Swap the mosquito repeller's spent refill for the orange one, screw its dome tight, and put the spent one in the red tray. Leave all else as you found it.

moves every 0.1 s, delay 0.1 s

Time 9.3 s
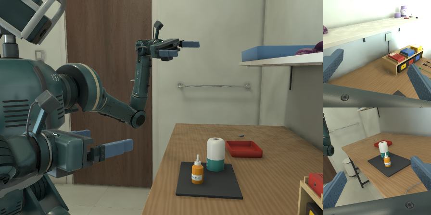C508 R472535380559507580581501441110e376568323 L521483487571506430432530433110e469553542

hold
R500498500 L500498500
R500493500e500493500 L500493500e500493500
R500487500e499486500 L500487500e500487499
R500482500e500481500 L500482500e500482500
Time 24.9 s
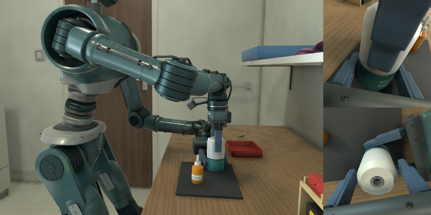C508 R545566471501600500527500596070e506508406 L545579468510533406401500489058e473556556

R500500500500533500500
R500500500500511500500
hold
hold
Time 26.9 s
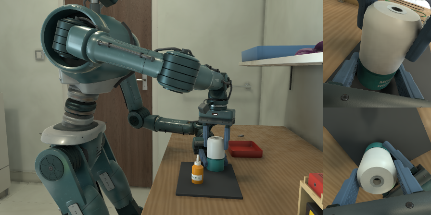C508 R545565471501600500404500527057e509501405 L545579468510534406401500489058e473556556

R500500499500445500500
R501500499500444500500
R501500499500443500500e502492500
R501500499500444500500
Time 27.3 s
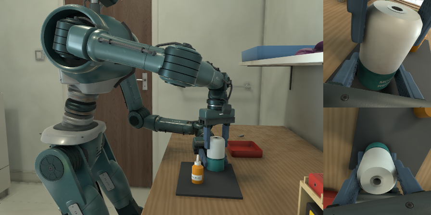C508 R545565471500600500417500445057e509498405 L545579468510534406401500489058e473556556

R501500499500444499500
R501500499500445499500
R501500499500444500500e502493501
R501500499500444500500
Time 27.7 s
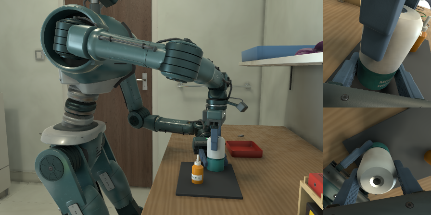C508 R545565471500600500488500401057e510496405 L545579468510533406401500489058e473556556

R501500499500445500500
R501499499500449500500
R501496499500468500500
R501492500500489500500
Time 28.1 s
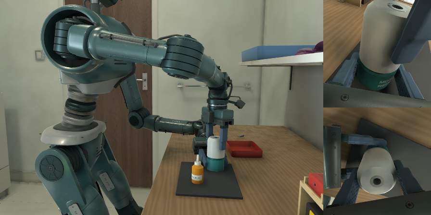C508 R545565471500600500554500416057e510494405 L545579468510533406401500489058e473556556

hold
R499498500
hold
R500500500
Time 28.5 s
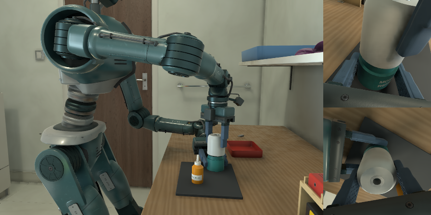C508 R545563471500600500555500417057e510493405 L545579468510533406401500489058e473556556

R500498500 L500500500500500500513
R500488501e501490499
R501476500
R506467496
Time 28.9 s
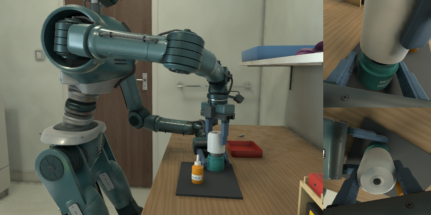C508 R545557471500600500555500417057e511490405 L545579468510533406401500489071e473556556

R512465492500500499500
R522477487502504497500
R530492483504509494500
R538499478505514490500
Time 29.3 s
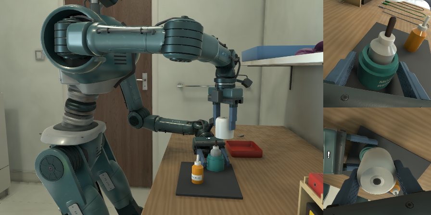C508 R554547465505600503550500413057e509486401 L545579468510533406401500489071e473556556

R544500475506518486500e493500486 L500498500
R546499474505519484500 L500487500
R545498474504518484500 L500478500501499500500e500499502
R538499478503516487500 L501481500506497501500e500499503
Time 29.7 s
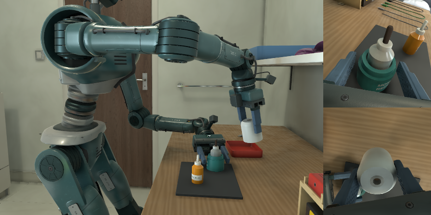C508 R574547454528596506524499403057e507486396 L545574468511534406401501488071e473556556

R528499483502512490500 L501488500513493503500e503499504
R515499491501506494500 L501491501522488505500e507498499
L502490503529484507500e513497488
R500500500 L502489504532482510500e523494475
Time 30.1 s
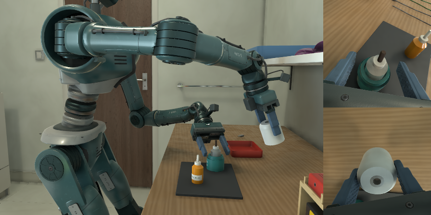C508 R582547449538593504512499401057e506487395 L545570468520557420403500476071e475556557

L502489505532481513500e538487475
L501490505526483511500e545481485
L500493504519487509500e539480493
L499496503511493506500e523487496
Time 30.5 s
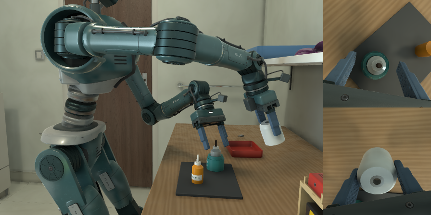C508 R581547449538593504513499401057e506487395 L546565470523589460414500449071e493548547

hold
hold
hold
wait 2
L500508500500500500478e502499507
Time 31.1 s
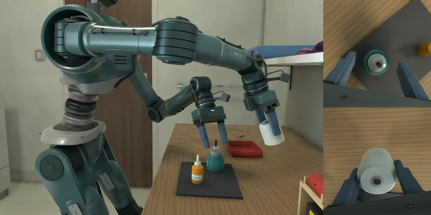C508 R581547449538593504513499401057e506487395 L545564470522590463415500448071e495547547

L500514499e504497512
L500514499e504497510
L499510500e503498507
L499505500e502499504
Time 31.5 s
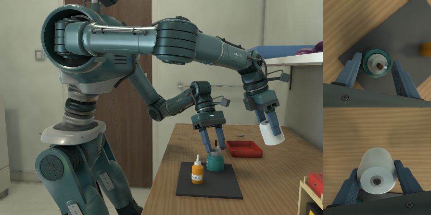C508 R581547449538593504513499401057e506487395 L545570470522590463415500448049e497546551

L500501500
hold
L500500500500500500482
hold
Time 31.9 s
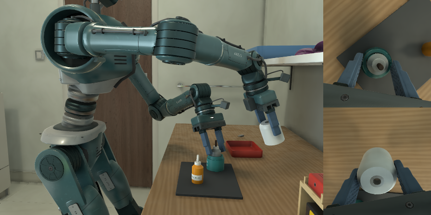C508 R581547449538593504513499401057e506487395 L545570470522590463415500448049e497546551

hold
hold
L500498500
L500487500e511492504
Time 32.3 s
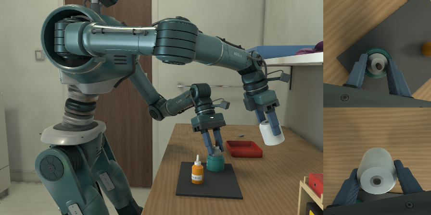C508 R581547449538593504513499401057e506487395 L545570470522590463415500448033e497546551

L500475500e518487505
L501471501
L500473500e514489500
L500484500e510492501
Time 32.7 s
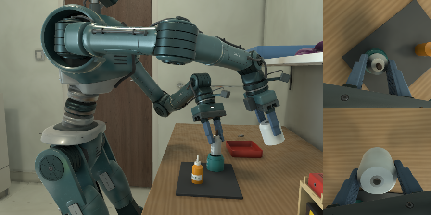C508 R581547449538593504513499401057e506487395 L545559470522590463415500448033e504541552

L500495500e504497501
hold
hold
L488500493500502500500
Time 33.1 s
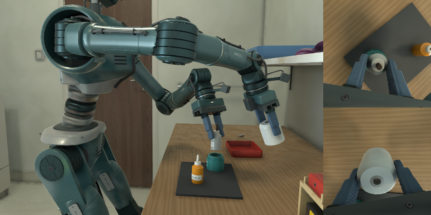C508 R581547449538593504513499401057e506487395 L545557470522590463415500448033e505540553

L475500486500504500500e500500497
L463503480501506499500e501499496
L459510478501508499500
L469525482501507499500
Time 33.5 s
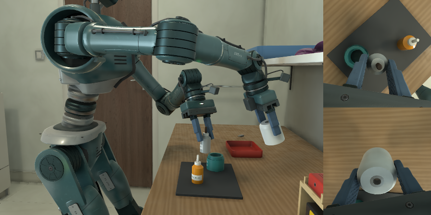C508 R581547449538593504513499401057e506487395 L533558464520590462411501454033e505540551

L482538490500504499500
L492534497500502500500
L498524500
L500513500
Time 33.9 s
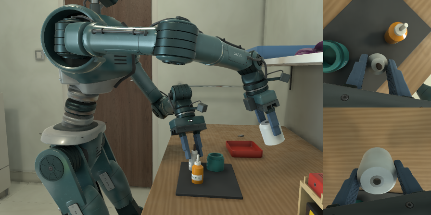C508 R581547449538593504513499401057e506487395 L526573460519591462409502459033e500544551

L500506500500500500527
L500502500
hold
hold
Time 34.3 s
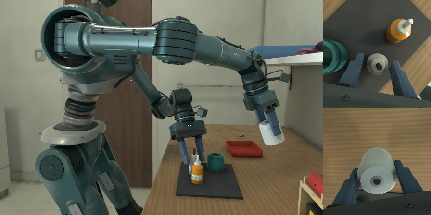C508 R581547449538593504513499401057e506487395 L525575460519591462409502459054e499545551

hold
hold
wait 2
L500490500500500500506
L500478499
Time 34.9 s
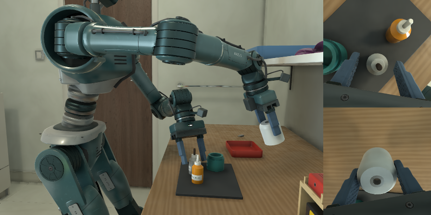C508 R581547449538593504513499401057e506487395 L525573460519591462409502459066e500544551

L501468496500501500500
L501463491
L501472477499501501500
L501487464
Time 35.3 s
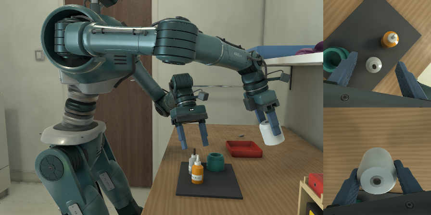C508 R581547449538593504513499401057e506487395 L526560454518590461408501461066e505540544

L502495466499501501500e511486473
R500500500 L502498475e509487482
L501500487
hold
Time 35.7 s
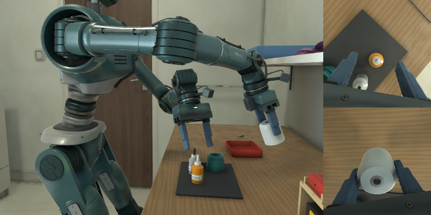C508 R581547449538593504513499401057e506487395 L526558443516590460408500462066e508535534

L500500500
hold
L500502500500501500482
L500511501
L499521502
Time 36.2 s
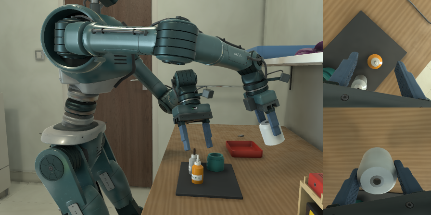C508 R581547449538593504513499401057e506487395 L526560443516590460407500462055e507536535

L498528501
L499531500
L500526499
L500515499499500500500
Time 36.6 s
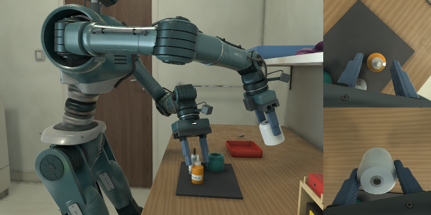C508 R581547449538593504513499401057e506487395 L526573443516590460407500462048e504539537

L500507499
hold
hold
L500499500500500500482
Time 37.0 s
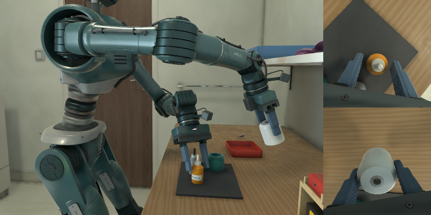C508 R581547449538593504513499401057e506487395 L526574443516590459407499462048e504540538

hold
hold
hold
L500498500
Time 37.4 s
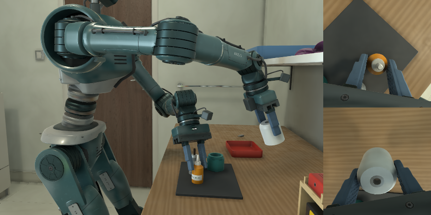C508 R581547449538593504513499401057e506487395 L526574443516590459407499462033e504540537

L500487500
L502474501500499500500
L509463505500497500500
L519460512500495500500e512489500
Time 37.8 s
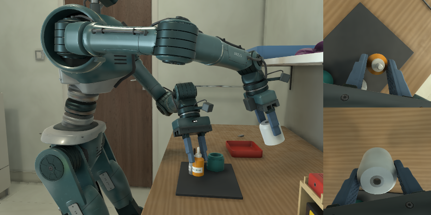C508 R581547449538593504513499401057e506487395 L528564444517590460408500460033e507537537

L530475522500494500500
L536491531500494500500
L532499541500494500500
L521502546500495500500
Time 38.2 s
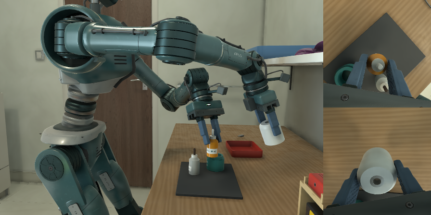C508 R581547449538593504513499401057e506487395 L542557457521590461412499452033e511534546

L511506540500496500500
L506508528500497500500
L502507514
hold
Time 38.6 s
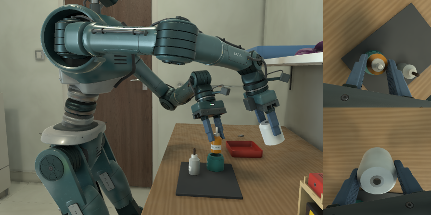C508 R581547449538593504513499401057e506487395 L545560470522590462414499448033e509536558

hold
hold
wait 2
L499502500
L499505499
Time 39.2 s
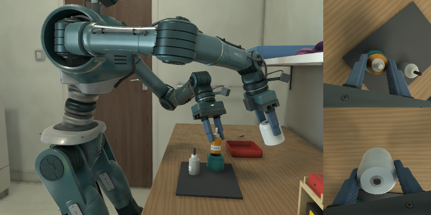C508 R581547449538593504513499401057e506487395 L545560470522590462414499448033e509536558

L499512500
L499519500
L500520500
L500516500e493507499
